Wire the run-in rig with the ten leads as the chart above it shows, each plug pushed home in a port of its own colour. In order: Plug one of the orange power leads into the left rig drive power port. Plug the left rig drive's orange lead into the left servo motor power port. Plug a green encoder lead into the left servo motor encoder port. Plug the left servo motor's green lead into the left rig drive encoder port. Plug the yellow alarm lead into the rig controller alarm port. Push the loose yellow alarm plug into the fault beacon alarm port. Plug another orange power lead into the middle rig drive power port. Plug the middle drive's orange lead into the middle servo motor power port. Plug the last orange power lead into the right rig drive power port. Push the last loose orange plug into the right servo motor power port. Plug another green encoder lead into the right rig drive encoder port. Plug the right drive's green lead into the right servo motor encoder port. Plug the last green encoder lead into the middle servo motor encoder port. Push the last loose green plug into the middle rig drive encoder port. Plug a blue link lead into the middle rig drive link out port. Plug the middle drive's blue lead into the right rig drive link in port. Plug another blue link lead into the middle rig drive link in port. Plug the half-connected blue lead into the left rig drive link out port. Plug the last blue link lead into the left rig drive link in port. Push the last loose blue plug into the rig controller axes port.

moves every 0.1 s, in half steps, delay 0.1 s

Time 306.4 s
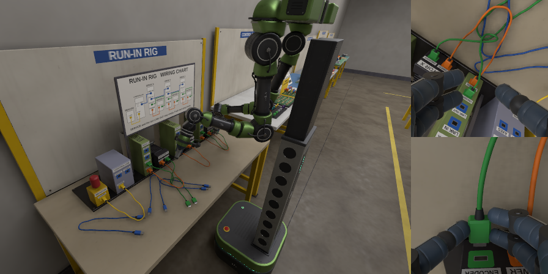C530 R533697614488599507445499416017t500483645i512517646m488516646e605613565 L471650462471591530481526405030t500524645i512477647m488477646e574614470

R492498509496498501500
R488498511494496499500
R487498512
R487498512
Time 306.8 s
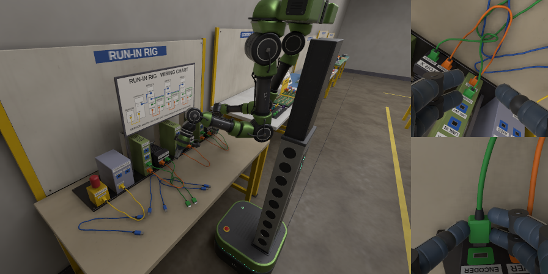C530 R531697615488599505446498416017t500483645i512517646m488516646e603613566 L471651462471591530481526405030t500524645i512477647m488477646e574614470

R487498512
R487498510
R487498510
R487498510
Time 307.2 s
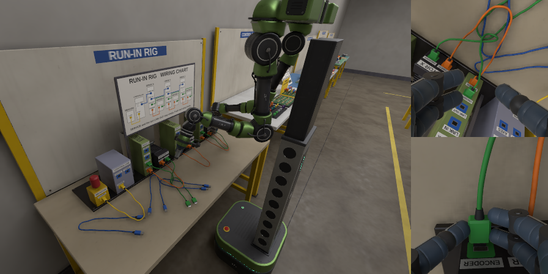C530 R529697617489599504447497415017t500483645i512517646m488516646e600612567 L471651462471591530481526405030t500524645i512477647m488477646e574614470

R489498508
R490498507t500511496i500490497m500489496
Rt500513495i500489496m500488496
Rt500515494i500487495m500486495
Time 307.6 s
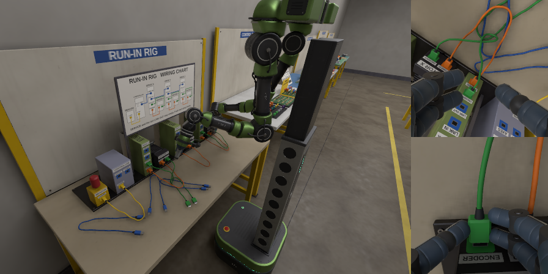C530 R528697618489599504447497415017t500483645i512517646m488516646e598611568 L471650462471591530481526405030t500524645i512477647m488477646e574614470

hold
Rt500514494
hold
hold
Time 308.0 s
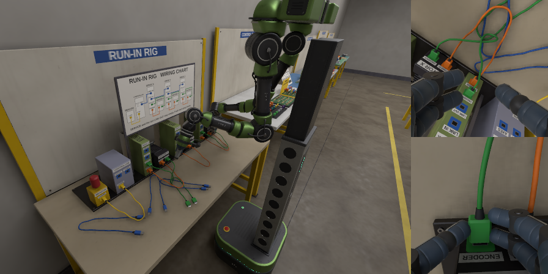C530 R528697618489599504447497415016t500483644i512517646m488516646e598611568 L471651462471591530481526405030t500524645i512477647m488477646e574614470

R492498509
R487498512
R484498515
R481496514
R481496514
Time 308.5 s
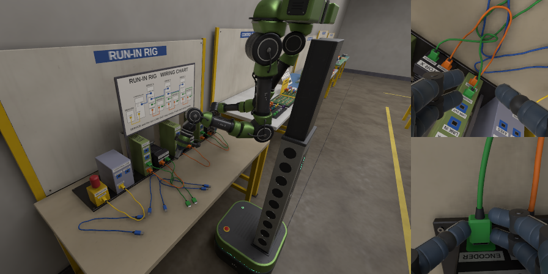C530 R527697619489599503447497415016t500484644i512517646m488516647e597611569 L471650462471591531481526405030t500524645i512477647m488477646e574614470

R487498510
R494498505
R500498500
R505498496
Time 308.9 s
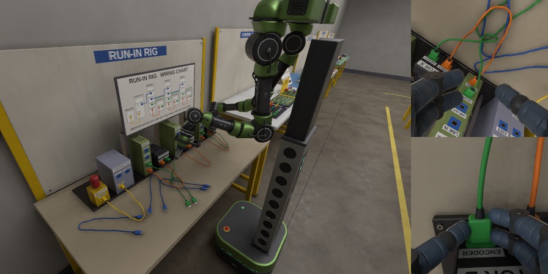C530 R527697619489599503447497415016t500484644i512517646m488516647e597611569 L471650462471591531481526405030t500524645i512477647m488477646e574614470

R509498496t500514494i500488496m500486495
hold
Rt500512496i500490497m500488496
R506498495t500509497i500492498m500490497
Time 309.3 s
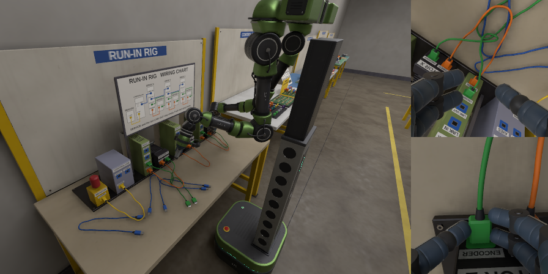C530 R527697619488599504447497415016t500484644i512517646m488516647e598611568 L471651462471591530481526405030t500524645i512477647m488477646e574614470

Rt500510496i500491497m500489496
Rt500512495i500490496m500488495
Rt500514494i500489496m500487495
Rt500511495i500492497m500490496
R504498499t500504499i500497499m500497499
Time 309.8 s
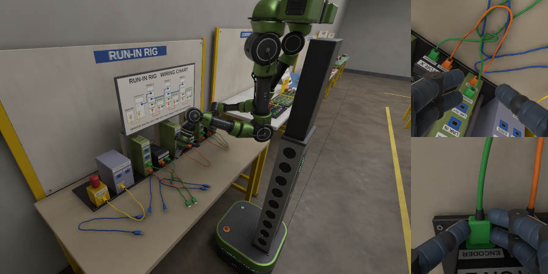C530 R527697619488599504447497415017t500483644i512517646m488517647e599611568 L471651462471591530481526405030t500524645i512477647m488477646e574614470

R503498500t500499500i500501500m500501500
Rt500498500i500502500m500502500
Rt500497500i500503500m500503500
R500498500t500496500i500504500m500504500
Rt500497500
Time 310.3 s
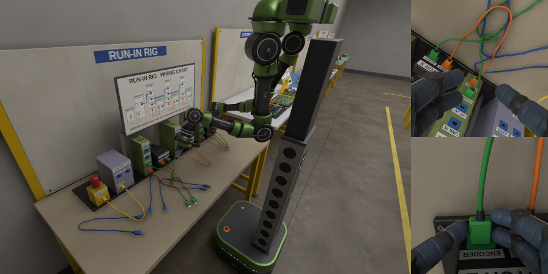C530 R527697619489599504447497415024t500480645i512520646m488520647e598611568 L471651462471591530481526405030t500524645i512477647m488477646e574614470

Rt500498500m500503500
Rt500498501
R503496498i500501500 L502500499500498500500
R511484494t500498501 L505508496500488497500
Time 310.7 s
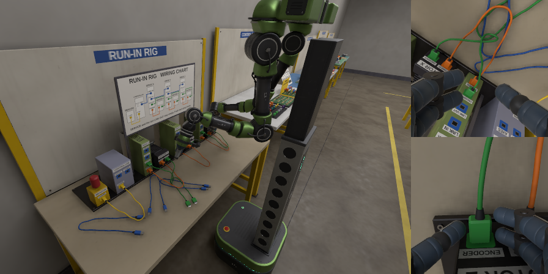C530 R527697619489599504447497415029t500477645i512522646m488523647e598611568 L471651462471591530481526405030t500524645i512477647m488477646e574614470

R519472489 L508520494501476492500
R532460483 L512536489502458486500
R551452482 L516550485504440482500
R576442496500504503500 L519564481505424479500
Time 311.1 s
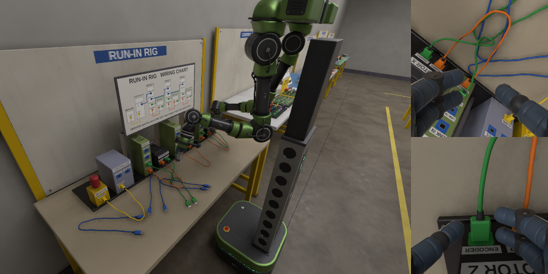C530 R531692617488599504447497415030t500476646i512523646m488523647e604613566 L472655461472592526500527404030t500524645i512477647m488477646e573614469

R601436512501508504500 L522572479505414479500
R619432529502516509500 L523576478503410480500
R627430540504524512500 L523578478502408483500
R632430547504528515500 L522578476504406485500
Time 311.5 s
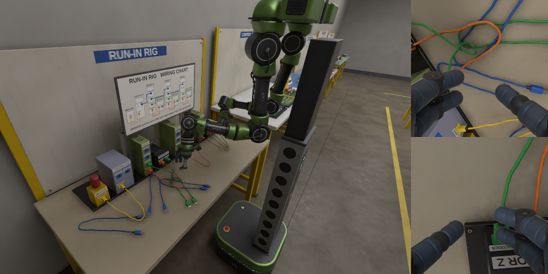C530 R547682620485599505441495419030t500476646i512523646m488523647e619615560 L475667457471595515546527416030t500524645i512477647m488477646e569615469

R633430548502532516500 L522578476503406488500
R633430548503532518500 L523578473503404490500
R632430547503532518500 L524576472502404493500
R632430547503530518500 L528572467503404498500
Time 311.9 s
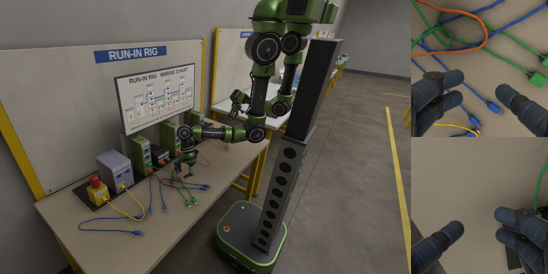C530 R567671627477597510429490430030t500476646i512523646m488523647e631615551 L478679453472596502583525450030t500524645i512477647m488477646e565615469

R632430547500530517500 L530566460503404500500
R633430548500530517500 L533556448504404505500
R630430548499530518500 L538546440505404506500
R623434546500530517500 L539532431504404509500
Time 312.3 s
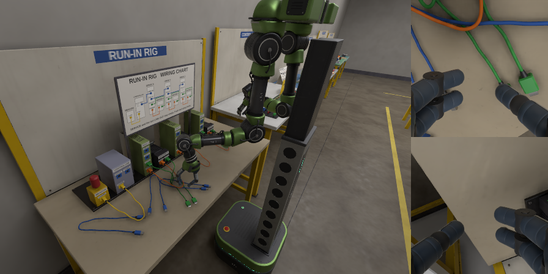C530 R587660635469594514421482442030t500476646i512523646m488523647e632614542 L483689446473596490596527498030t500524645i512477647m488477646e564615469

R613440541499526516500 L536522431503408510500
R592452534500522513500 L523516441502420503500
R572464526500516510500 L509516456505436494500
R545478517 L498522474507458482500
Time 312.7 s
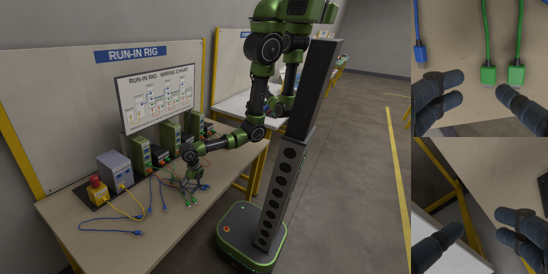C530 R602652641463591517416475453030t500476646i512523646m488523647e628614541 L487692436477595480586529541030t500524645i512477647m488477646e563615470

R523488508 L495528486509478476500
L496524495507492480500
hold
L502504499
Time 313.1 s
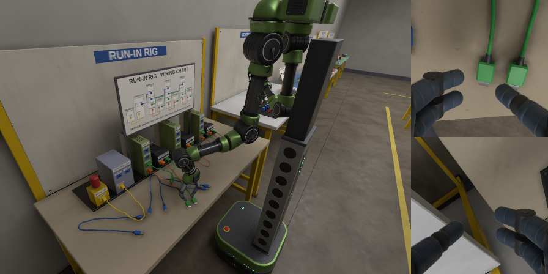C530 R605650642462591518415474454030t500476646i512523646m488523647e627614541 L487696435489598482584518550030t500524645i512477647m488477646e555615467

L504500499502500499500
hold
hold
hold
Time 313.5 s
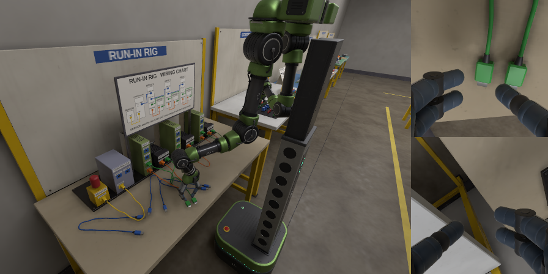C530 R605650642462591518415474454030t500476646i512523646m488523647e627614541 L487696435490598483585517550030t500524645i512477647m488477646e554615467

hold
L494514499503502490500
L492528499507504482500
L489538498508506477500
L492542499508506477500
